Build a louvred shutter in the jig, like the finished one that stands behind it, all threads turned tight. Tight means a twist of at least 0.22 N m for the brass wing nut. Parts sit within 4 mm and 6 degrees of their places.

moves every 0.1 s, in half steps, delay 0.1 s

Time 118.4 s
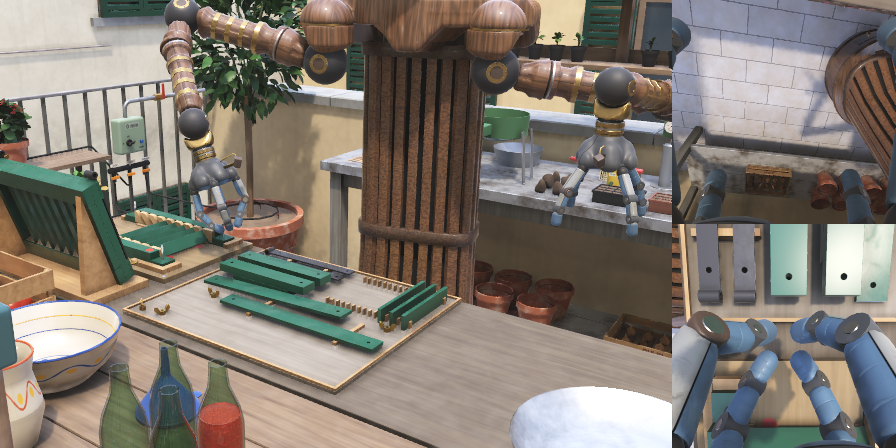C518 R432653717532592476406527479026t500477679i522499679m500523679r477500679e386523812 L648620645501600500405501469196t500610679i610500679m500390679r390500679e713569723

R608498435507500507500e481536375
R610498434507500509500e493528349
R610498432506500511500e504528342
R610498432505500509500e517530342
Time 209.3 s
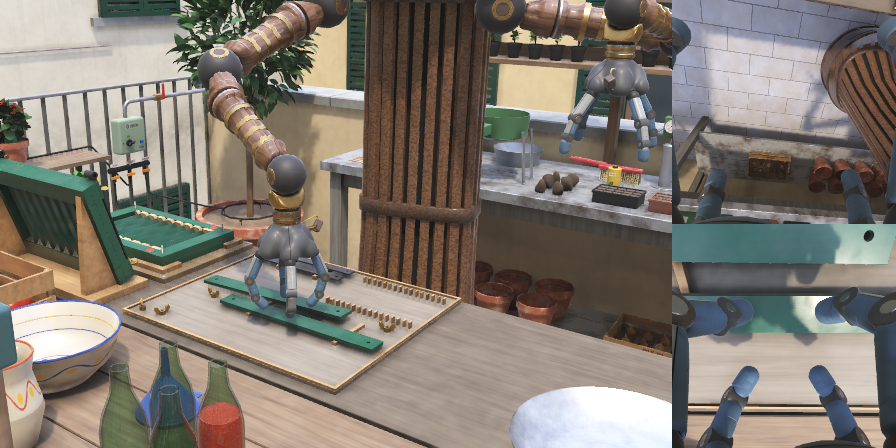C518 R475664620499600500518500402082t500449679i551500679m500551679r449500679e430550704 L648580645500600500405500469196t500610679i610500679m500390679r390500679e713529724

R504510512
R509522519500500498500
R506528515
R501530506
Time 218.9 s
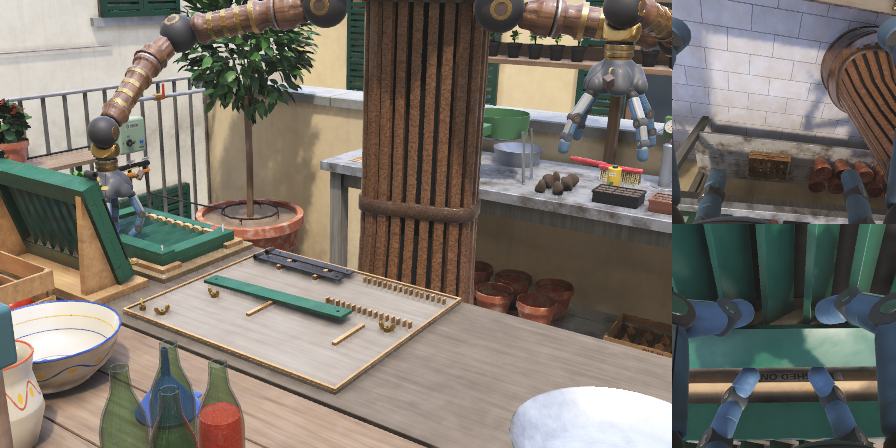C518 R347664732501600500516499401081t500450678i552500679m499550679r449500679e384535811 L647580645500600500405500469196t500610679i610500679m500390679r390500679e713529723

R506464499i498500500
R526452482m501500500
R552450467
R574466451500498498500e493476481
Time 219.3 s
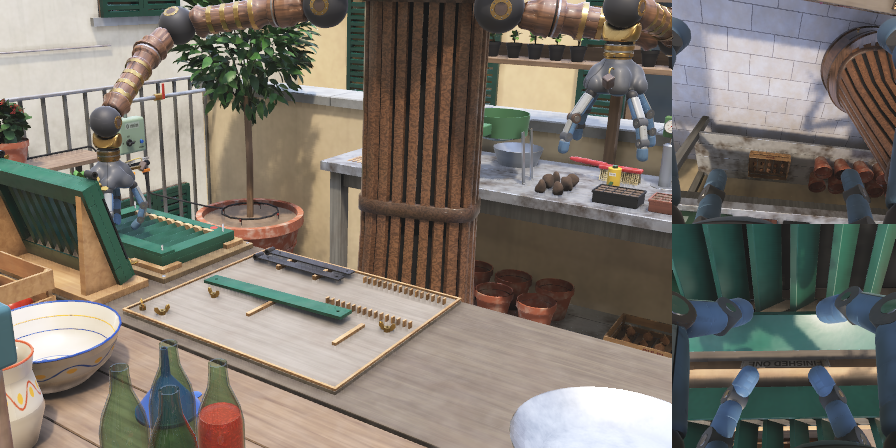C518 R351656730500600499516499401081t500450679i551500679m500551679r449500679e383530812 L647580645500600500405500469196t500610679i610500679m500390679r390500679e713529723

R587484442e494490469
R590492439e492496457
R590494439e494500454
R593494441e496506454
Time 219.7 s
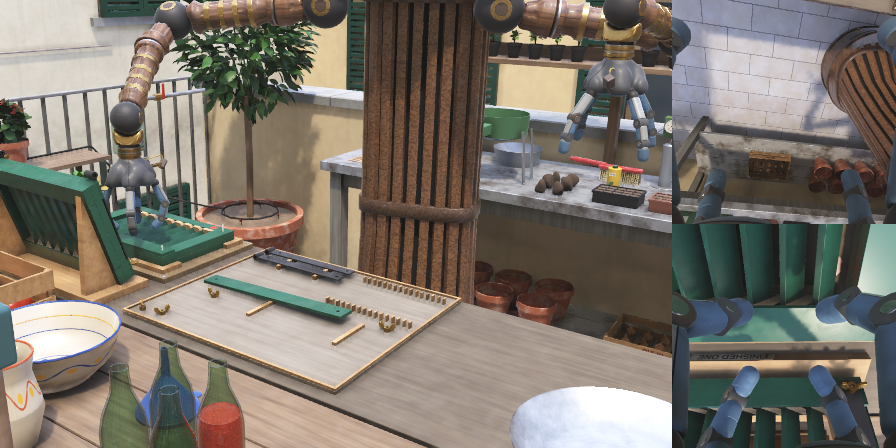C518 R369653717501600499516499401081t500450679i551500679m500551679r449500679e382526806 L648580645500600500405500469196t500610679i610500679m500390679r390500679e713529723

R591494441e497510448
R591496441498500498500e498514442
R590496439e500514439
R590498439e501514435
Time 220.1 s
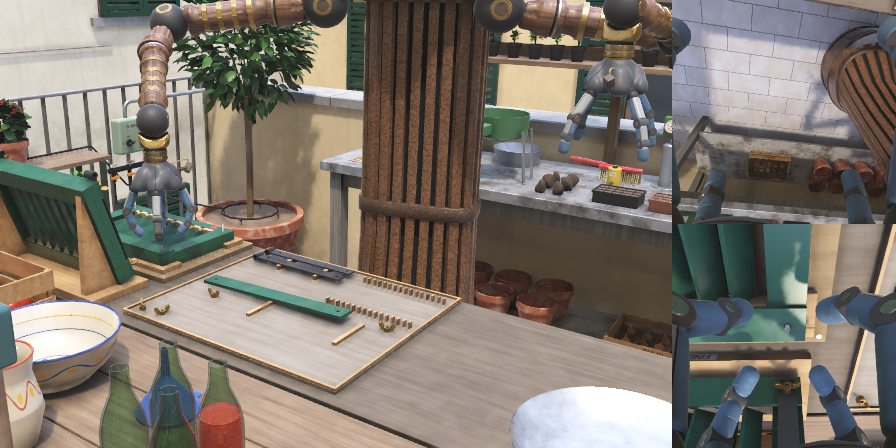C518 R389652703501600499516499401081t500450679i551500679m500551679r449500679e381528795 L648580645500600500405500469196t500610679i610500679m500390679r390500679e713529724

R590500439e505518431
R591504441500498498500e508524428
R589506441e512528426
R589506441e515526421
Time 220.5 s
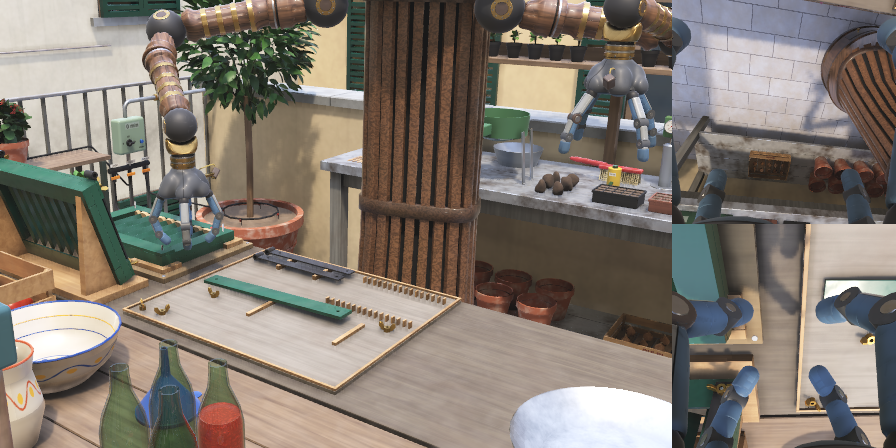C518 R410652689502600499517499401081t500450679i551500679m500551679r449500679e382531780 L648580645500600500405500469196t500610679i610500679m500390679r390500679e713529724

R591506441e519526421
R589510441e523528420
R589512441498500498500e527530421
R589514441e533532419
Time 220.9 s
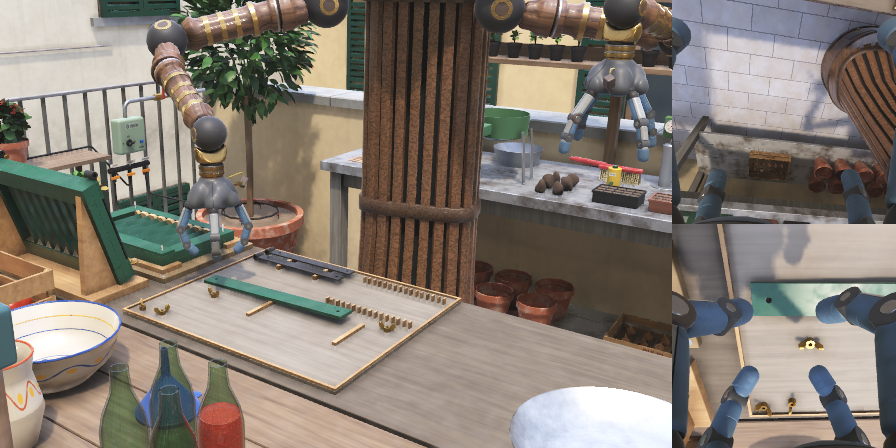C518 R427654677502600499517498401081t500450679i551500679m500551679r449500679e386537762 L648580645500600500405500469196t500610679i610500679m500390679r390500679e713529724

R587512442e537528418
R589514441e543530417
R587514442e548532421
R585516444e552532424
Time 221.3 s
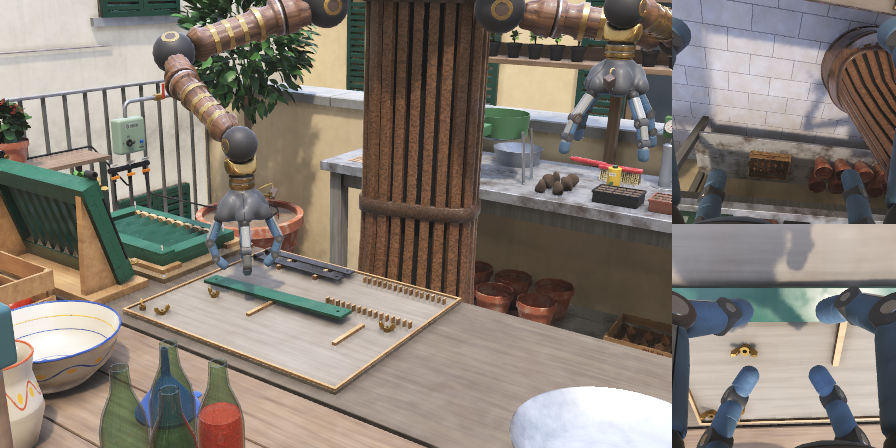C518 R450658661502600498517498401081t500450679i551500679m500551679r449500679e394543744 L648580645500600500405500469196t500610679i610500679m500390679r390500679e713529724

R580518449498500498500e551526430
R558522466
R530520482
R509512495
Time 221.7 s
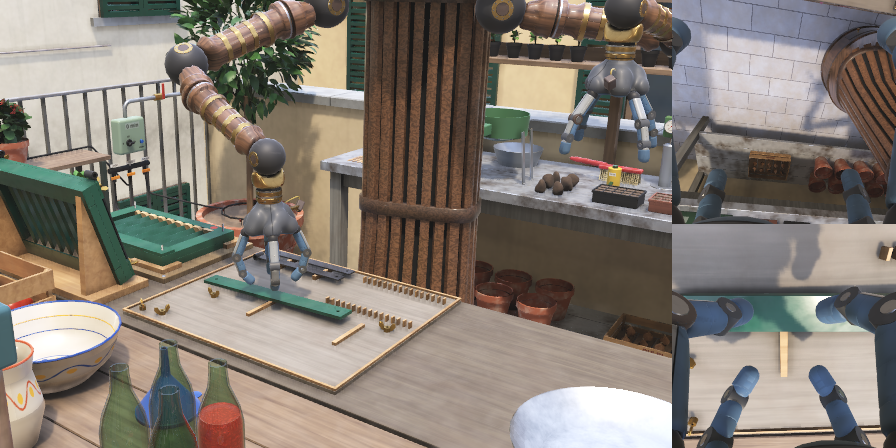C518 R465662651503600498517498401081t500450679i551500679m500551679r449500679e404549729 L648581644500600500405500469196t500610679i610500679m500390679r390500679e713529724

hold
R498498502
hold
R501500504
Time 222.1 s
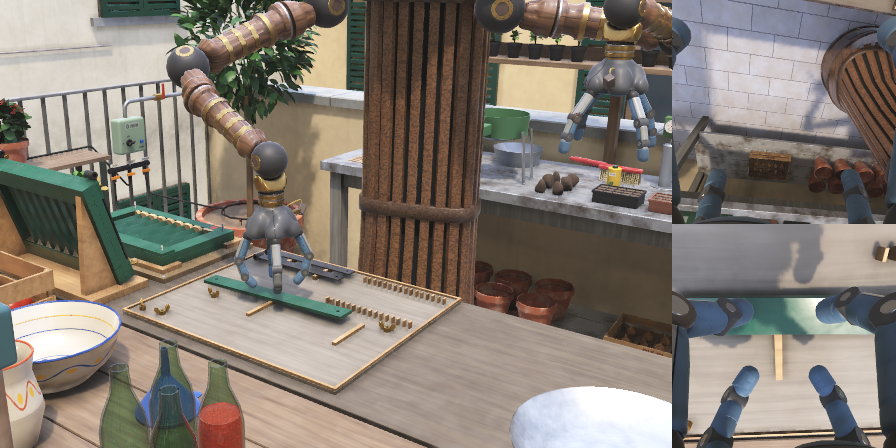C518 R465664651503600498517497401081t500450679i551500679m500551679r449500679e406551729 L648580645500600500405500469196t500610679i610500679m500390679r390500679e713529724

R506510511
R511522521
R508530517
R501532508
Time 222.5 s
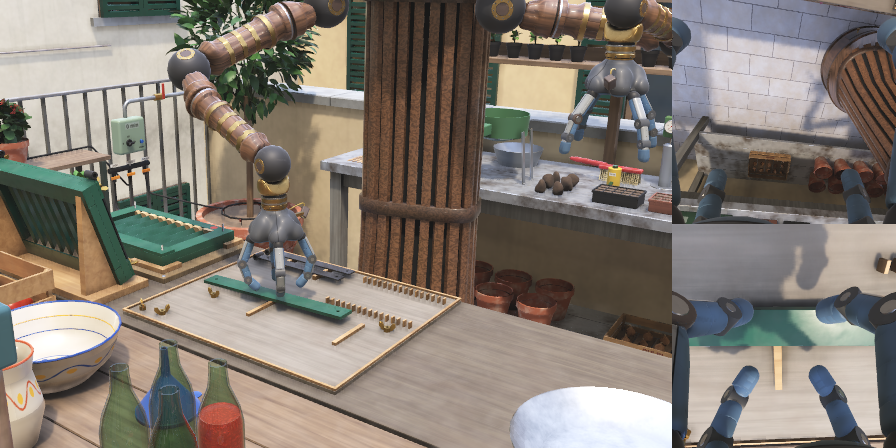C518 R467667653503600498517497401081t500450679i551500679m500551679r449500679e406553729 L648580645500600500405500469196t500610679i610500679m500390679r390500679e713529724

R498528502
R498524502
R501516504
R500510502e507502491
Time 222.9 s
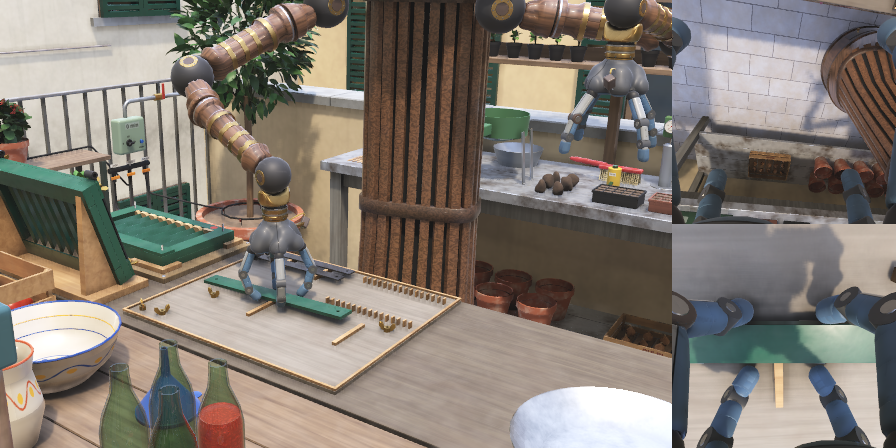C518 R467673653503600498517497401081t500450679i551500679m500551679r449500679e408557730 L648580645500600500405500469196t500610679i610500679m500390679r390500679e713529724

R498504502
hold
hold
hold
hold
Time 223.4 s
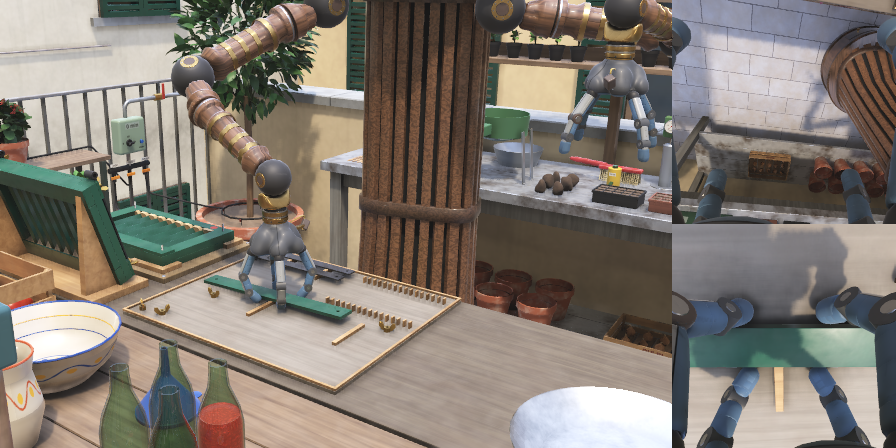C518 R467674653503600498517497401081t500450679i551500679m500551679r449500679e408557729 L648580645500600500405500469196t500610679i610500679m500390679r390500679e713529724

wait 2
R499500504
hold
R498498502
hold
Rt500503500i497500500m500497500r503500500
Rt500505500i495500500m500495500r505500500
Rt500505500i495500500m500495500r505500500
Rt500505500i495500500m500495500r505500500
Rt500505500i495500500m500495500r505500500
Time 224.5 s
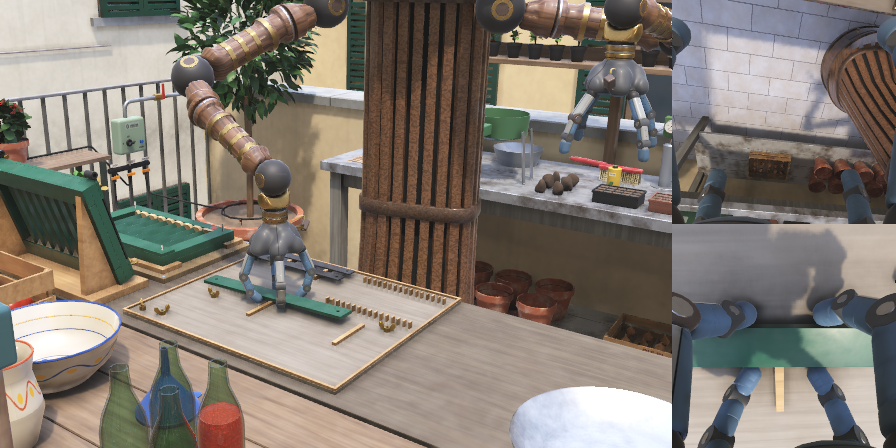C518 R467674653503600498517497401073t500454679i547500679m500547679r453500679e408557729 L648580645500600500405500469196t500610679i610500679m500390679r390500679e713529724

Rt500505500i495500500m500495500r505500500
Rt500500499i499500500m500499500r500499500
Rt500504498i494500497m500493497r507499497
Rt500509496i487500495m500486495r513499495
Rt500513495i482501493m501482493r519499493
R498496502t500512496r517499494
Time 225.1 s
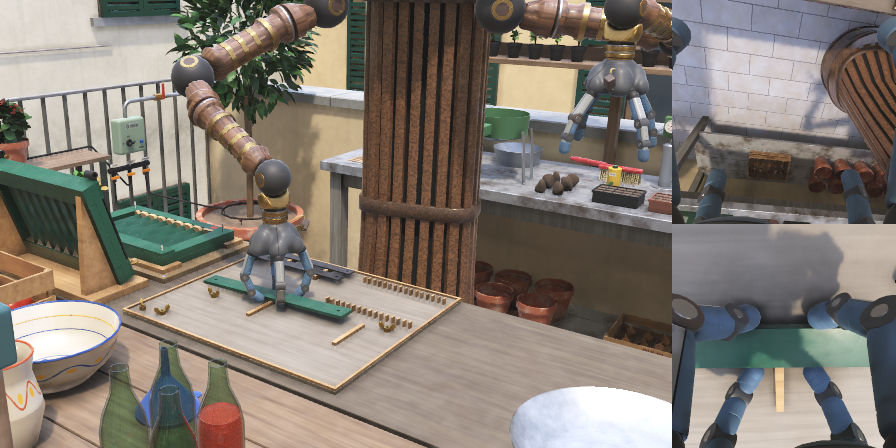C518 R467674653503600498517497401064t500458678i542499678m499542678r457501678e408557729 L648580645500600500405500469196t500610679i610500679m500390679r390500679e713529724

R499482504i486504495m504486495r516496494
R497464506r514494495
R487444522i487505496
R474434542i487506496r514493495e460456532
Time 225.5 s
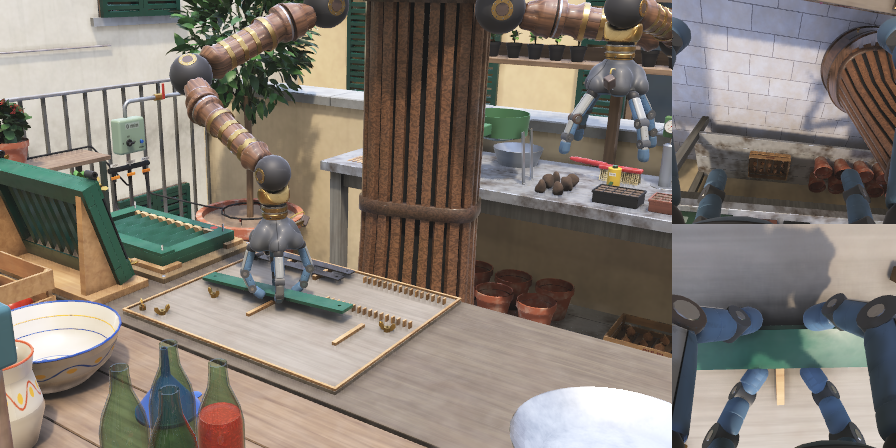C518 R467671653503600497517497401060t500460678i540497677m498539678r460503678e407555730 L648580645500600500405500469196t500610679i610500679m500390679r390500679e713529724

R456446563502500500500
R444466580i487507495m505486495r514492495
R440476589e450472580
R440476591i487507495m506486495r514491495e456468579
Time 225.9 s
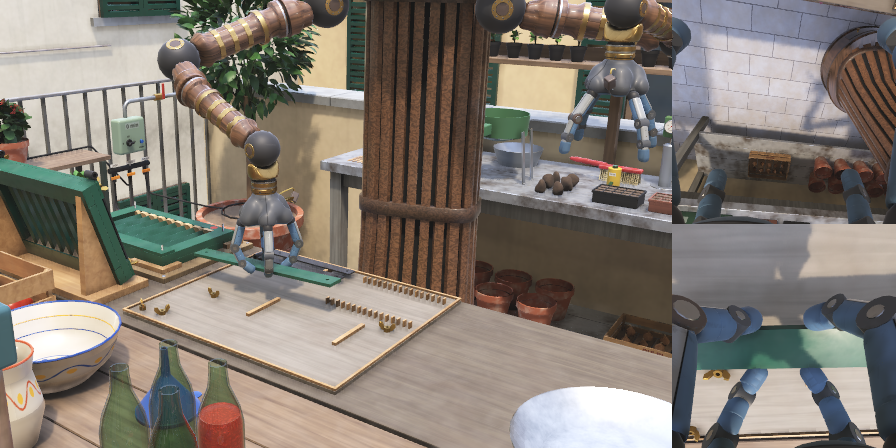C518 R458659666503600498517497401060t500460678i540498678m498540678r459503678e396547742 L648580645500600500405500469196t500610679i610500679m500390679r390500679e713529724

R442476589502500502500e461466580
R441478587e465464582
R442480589i487508495m507487495r515490494e467460585
R442480589
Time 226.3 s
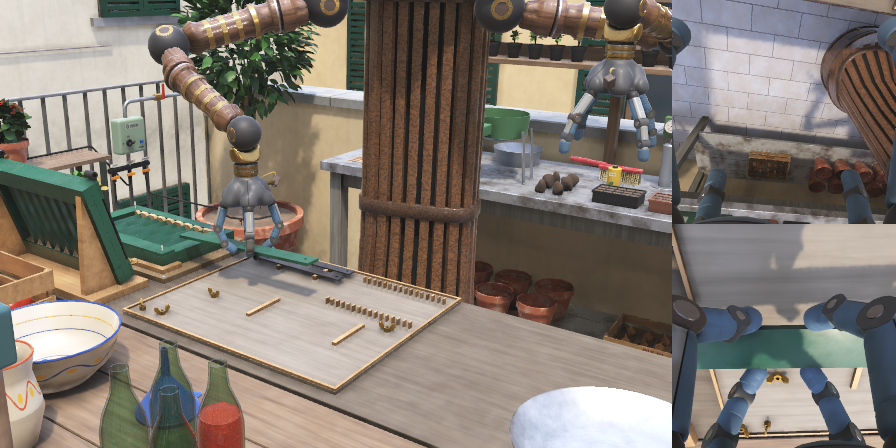C518 R445654685502600498517498401060t500460678i540498678m498539678r459502678e386539762 L648580645500600500405500469196t500610679i610500679m500390679r390500679e713529724

R440482589
R440484589502500502500i487509495m508487495r515489494
R440486589
R440488589e494454586
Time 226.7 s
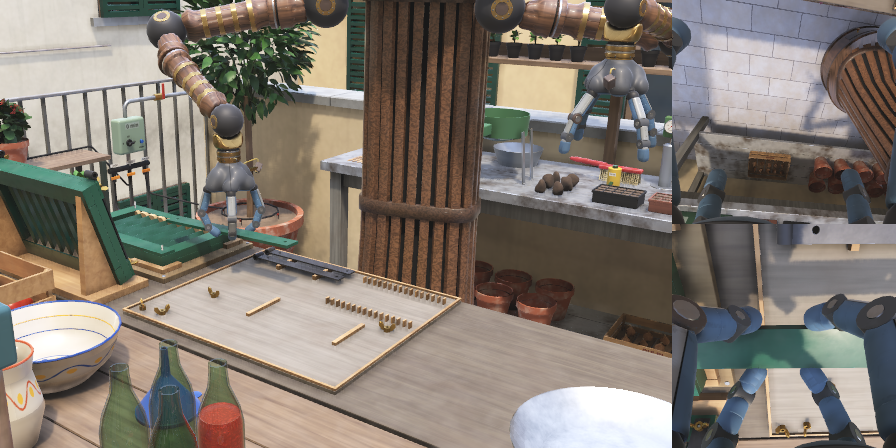C518 R432651705502600498517498401060t500460678i540498678m498539678r459502678e381531783 L648580645500600500405500469196t500610679i610500679m500390679r390500679e713529724

R442492591
R442492589502500502500i487510495m509487495r515489494
R442496589
R440498589
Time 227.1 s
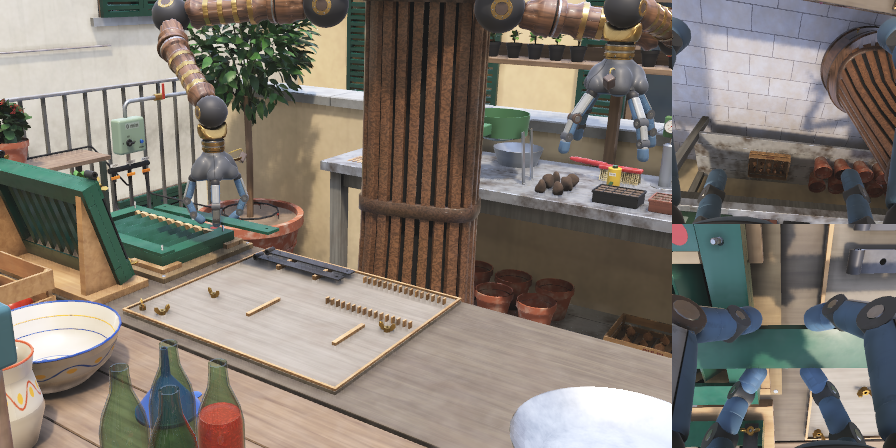C518 R419649725501600499517499401060t500460678i540498678m498540678r459502678e381521804 L648580645500600500405500469196t500610679i610500679m500390679r390500679e713529724

R442500589m510487495e514458573
R442502589502502502500
R442502589
R442504591i487511495m511487495
